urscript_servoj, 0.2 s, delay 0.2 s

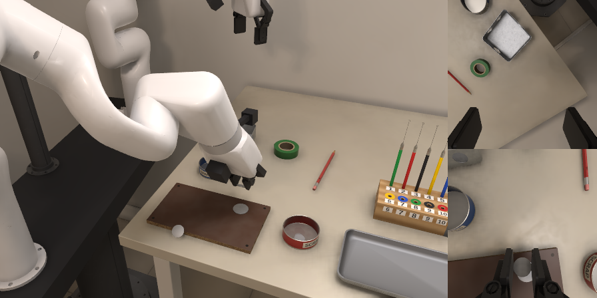R joints 96 -19 -79 135 8 32 -67, 511 -147 76, 16 44 -88, 97 -26 5, 21. L joints 19 -8 2 100 1 87 -117, 463 164 270, 0 -1 -100, -66 75 -1, 89. Camera 635 -772 566, -21 81 -55, 97 24 -1
servoj([1.6840, -0.3260, -1.3837, 2.3593, 0.1433, 0.5569, -1.1711]) # right
rq_move(195) # right
servoj([0.3387, -0.1347, 0.0408, 1.7514, 0.0173, 1.5206, -2.0441]) # left
rq_move(0) # left

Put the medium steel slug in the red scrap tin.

servoj([2.1516, -0.3496, -1.9467, 2.1851, 0.0573, 0.4287, -1.0897]) # right
rq_move(212) # right
